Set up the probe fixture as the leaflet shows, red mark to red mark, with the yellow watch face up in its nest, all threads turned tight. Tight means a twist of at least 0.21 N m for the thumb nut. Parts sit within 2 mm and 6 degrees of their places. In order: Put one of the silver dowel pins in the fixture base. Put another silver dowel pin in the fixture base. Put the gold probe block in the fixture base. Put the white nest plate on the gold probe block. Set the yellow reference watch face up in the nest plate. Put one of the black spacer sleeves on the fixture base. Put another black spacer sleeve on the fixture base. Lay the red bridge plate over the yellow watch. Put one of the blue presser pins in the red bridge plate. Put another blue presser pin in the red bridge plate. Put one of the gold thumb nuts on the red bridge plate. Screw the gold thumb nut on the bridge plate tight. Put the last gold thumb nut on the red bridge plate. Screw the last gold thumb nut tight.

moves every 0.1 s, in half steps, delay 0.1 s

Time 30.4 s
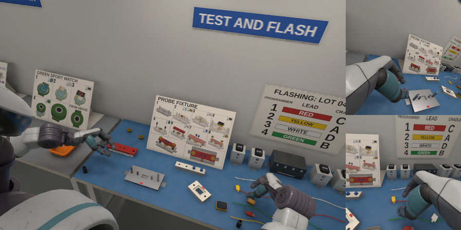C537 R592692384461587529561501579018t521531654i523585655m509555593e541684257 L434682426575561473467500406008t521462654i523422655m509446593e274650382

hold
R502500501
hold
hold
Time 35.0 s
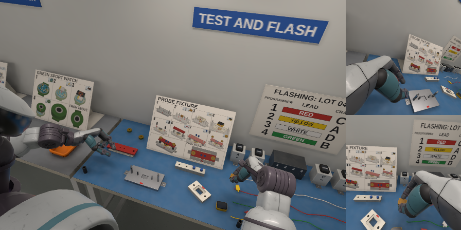C537 R568673390461588526555500583005t522539653i524575655m509555581e544683260 L434682426575561473467500406008t521462654i523422655m509446593e274650382

R395480527501490503500e490516531
R393490526499492502500e486518531
R393498526499492502500
R392500525500492500500
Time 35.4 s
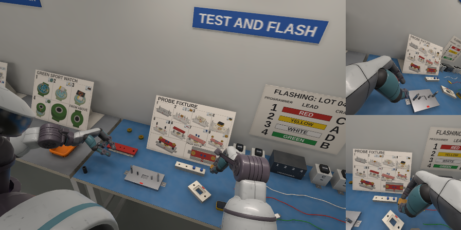C537 R547667395460588524550500587005t522540653i524575655m509556579e542685266 L434682426575561473467500406008t521462654i523422655m509446593e274650382

R392500525500492500500
R392500525502492501500
R393506526501492503500
R394514524499494502500e465528543
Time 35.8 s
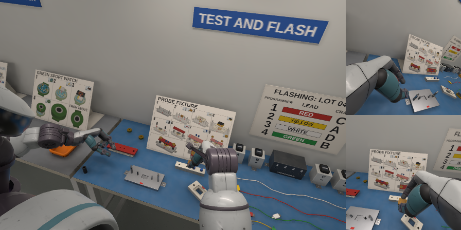C537 R527667400459589522546500589005t522540653i524575655m509556579e539689274 L434682426575561473467500406008t521462654i523422655m509446593e274650382

R399526524500492500500e459532536
R403544524500492500500
R411562521500492500500
R419572518502492501500t502506498i501493498
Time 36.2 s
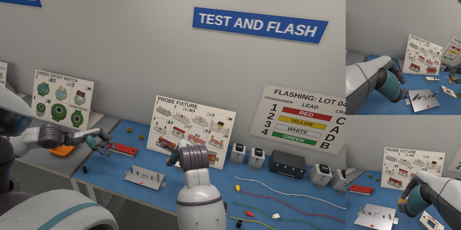C537 R505671405458588519541500591005t522540653i524575655m509556579e531696281 L434682426575561473467499406008t521462654i523422655m509446593e274650382

R424578516502492501500t502505499i501494499m500500501
R426580517502494501500t502506498i501493498
R428580518500494500500t501508498i501492498
R433578516500494500500t501509498
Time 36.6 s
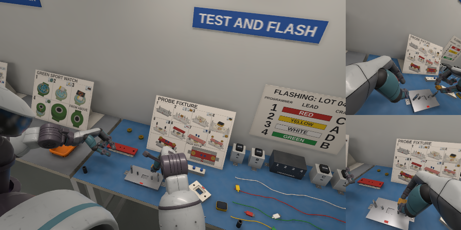C537 R486688409456588517536499593006t523539653i524575655m509556579e520702280 L434682426575561473467500406008t521462654i523422655m509446593e274650382

R454566510t501510497i502491497m500500499
R476550504502498501500
R493528501
Rt500506498i500493498
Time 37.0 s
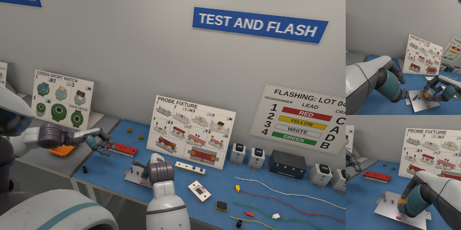C537 R476702412456588516533500595005t523540653i524575655m509556579e512706277 L434682426575561473467500406008t521462654i523422655m509446593e274650382

Rt501504499i500496499m500500501
Rm500499503
R500502500m500499504
hold
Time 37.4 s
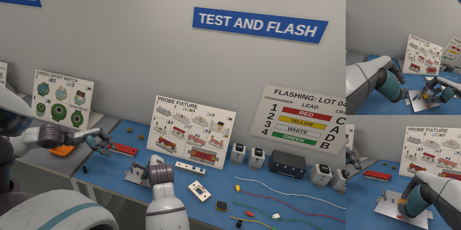C537 R476703412456588516532499595006t522539653i524575655m509556579e512707276 L434682426575561473467500406008t521462654i523422655m509446593e274650382

hold
hold
R501502498503502499500
R501504498507502499500
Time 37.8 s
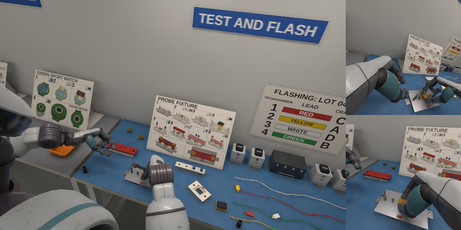C537 R476704412456588516533499595006t523539653i524575655m509555583e512707276 L434682426575561473467500406008t521462654i523422655m509446593e274650382

R501506498
R501506498
R500506500
R500508500
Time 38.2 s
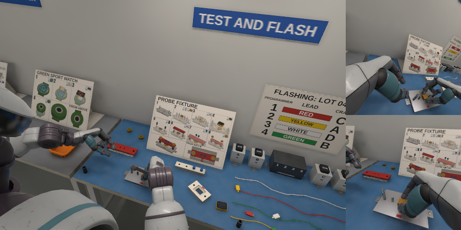C537 R476705412456588519533496594006t523539653i524575655m509555583e511707274 L434682426575561473467500406008t521462654i523422655m509446593e274650382

hold
R500504500t500505499i501495499m500500501
Rt499506499i501494498
Ri501492498m500500499
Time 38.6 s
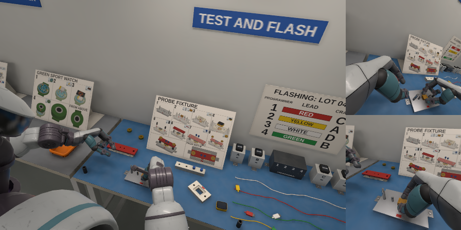C537 R476705412456588519533496594005t524539653i524576655m509555583e511707273 L434682426575561473467500406008t521462654i523422655m509446593e274650382

Rt499507499m500501497
Rt499508498i501491498
Rt500507498i501493498m500500498
Rt500502499i500498499m500499501
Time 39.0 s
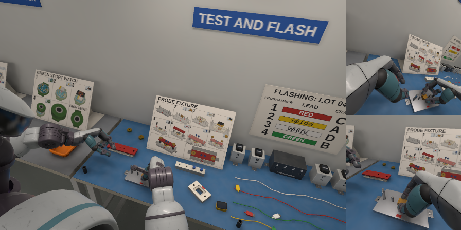C537 R476705412456588519533496594005t523540653i524575655m509556580e511707273 L434682426575561473467500406008t521462654i523422655m509446593e274650382

Rt500499500i500501500
Rm500500502
Rt500498500i500501500
hold
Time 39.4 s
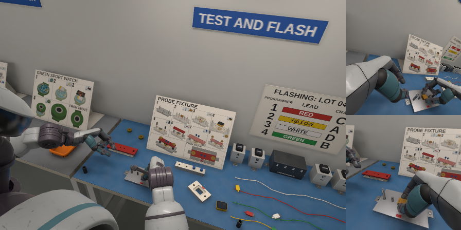C537 R476705412456588519533496594007t524539653i524577655m509555582e511707273 L434682426575561473467500406008t521462654i523422655m509446593e274650382

Rt500495500i500502499
Rt499491500i499507499m500500503
Rt498486500i499511499m500499506
R500504500t497482500i498512500m500500505
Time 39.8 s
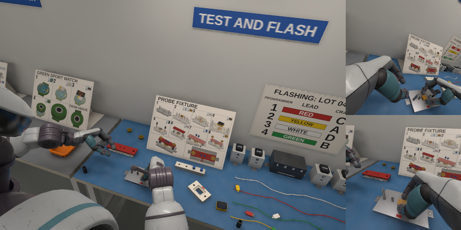C537 R476705412456588519533496594013t524535653i523581654m509555584e511707273 L434682426575561473467500406008t521462654i523422655m509446593e274650382

Rt496479500i498511500m500501504
Rt496478500i499510501m500500505
Rt496477499i499511500
R498506499t496479498i500509500
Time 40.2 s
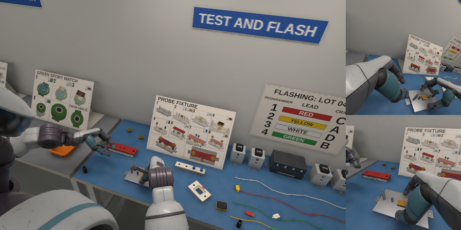C537 R476705412456588519533496594040t523515653i521596655m509555591e511707273 L434682426575561473467500406008t521462654i523422655m509446593e274650382

Rt499495500
Rt501507501
Rt502512502m500500501
hold
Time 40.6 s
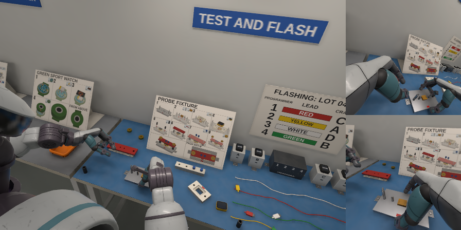C537 R476706412456588519533496594052t520506653i521603654m509555592e510707273 L434682426575561473467500406008t521462654i523422655m509446593e274650382

hold
Rt500503500
Rt500503500
hold
R500500500
hold
R502494501
R507476499500496500500t499501500
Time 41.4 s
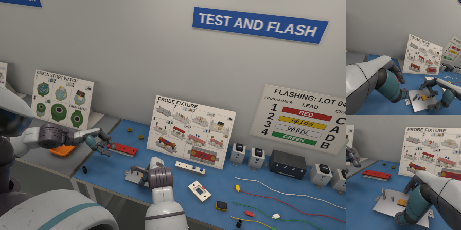C537 R476706412456588519533496594045t522513653i521603654m509554593e510707273 L434682426575561473467500406008t521462654i523422655m509446593e274650382

R514460498500488500500t499500500
R523462497500476500500t500499500
R529476500498466499500
R530482501498462499500
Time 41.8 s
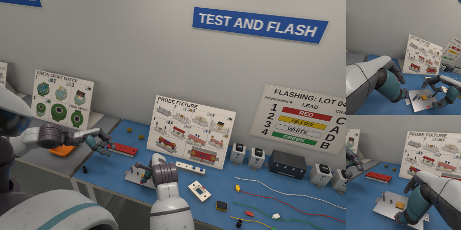C537 R478700411455588517528496596045t521514653i521603654m509554593e517704276 L434682426575561473467500406008t521462654i523422655m509446593e274650382

R530484501497460501500
R529484500496460500500
R529484500496458500500
R529484500497458501500
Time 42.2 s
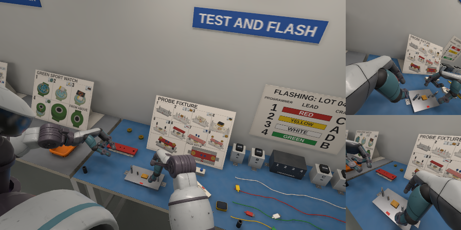C537 R484696410454589501497498600045t521513653i521603654m509554593e531695281 L434682426575561473467500406008t521462654i523422655m509446593e274650382

R529486500497460501500
R529488500498460499500
R529490498498460499500
R531494499500460500500
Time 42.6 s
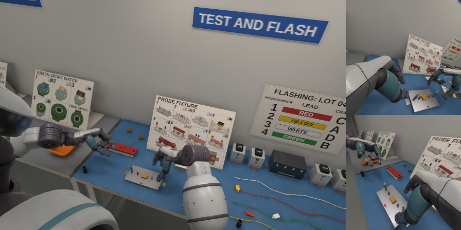C537 R490693409456589486468499595045t521513653i521603654m509554593e540688289 L434682426575561473467500406008t521462654i523422655m509446593e274650382

R530496501500458500500
R529498500498458499500
R529500498498460499500
R529502498500460500500
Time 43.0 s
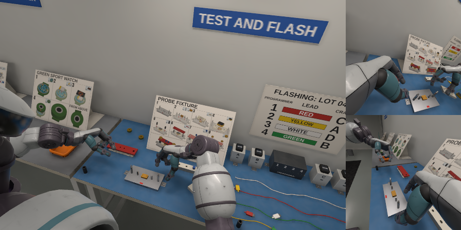C537 R496692409462589476445499583045t521513653i521603654m509554593e544682298 L434682426575561473467500406008t521462654i523422655m509446593e274650382

R529500498500460500500
R529498498500460500500
R529500498499460497500
R528500497501460498500e519462544
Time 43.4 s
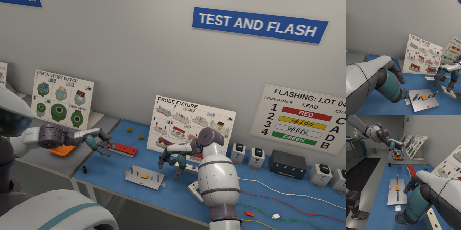C537 R503692408470589466423499564045t521513653i521603654m509554593e546678306 L434682426575561473467500406008t521462654i523422655m509446593e274650382

R528500497501460498500e535442538
R529500498500460500500e541430536
R529498498500460500500e538428537
R528500495500460500500e532430537
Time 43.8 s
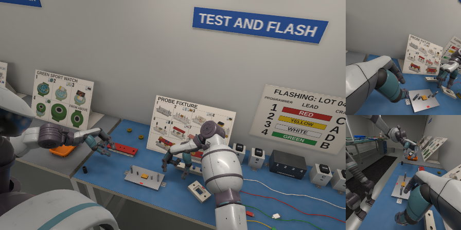C537 R510693407483590460407499536045t521513653i521603654m509554593e552667314 L434681426575561473467500406008t521462654i523422655m509446593e274650382

R528500495501460498500e528432535
R528498495501460498500e525432536
R528500495501460498500e521436536
R528500495500460500500e516436536
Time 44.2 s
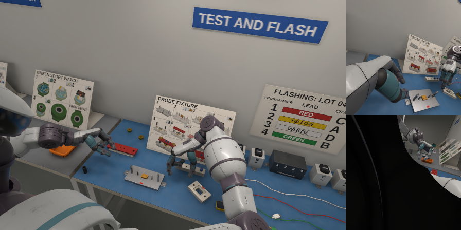C537 R516693405496590457400499507045t521513653i521603654m509554593e558653322 L434682426575561473467500406008t521462654i523422655m509446593e274650382

R526500496500460500500e513436534
R527500495500460500500e511436534
R527498495502460501500e510436531
R528498495503460499500e508436530
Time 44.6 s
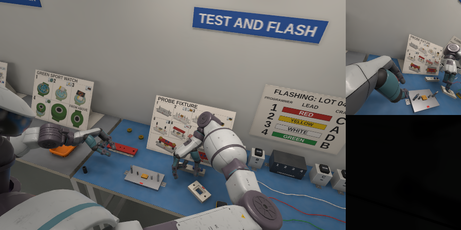C537 R523693404508590458402499478045t521513653i521603654m509554593e561640329 L434682426575561473467500406008t521462654i523422655m509446593e274650382

R528498495501460498500e506436529
R528500495500462500500e505436528
R527500495500462500500e502438525
R521498497500468500500e501446518
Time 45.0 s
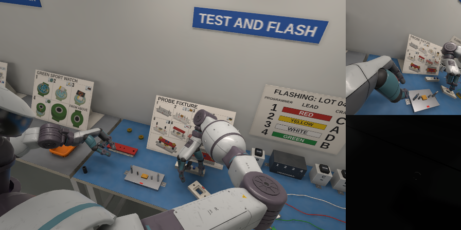C537 R529693403518591463411499454045t521513653i521603654m509554593e563626335 L434682426575561473467500406008t521462654i523422655m509446593e274650382

R512498497501478498500e500456515
R508500497500488500500e501466512
R503498499500496500500
Re500482504
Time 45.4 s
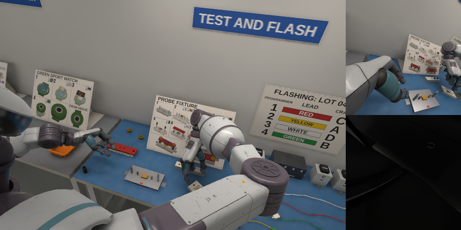C537 R533693402525591467422499437045t521513653i521603654m509554593e563617338 L434682426575561473467500406008t521462654i523422655m509446593e274650382

hold
hold
R500502500e499494502
hold
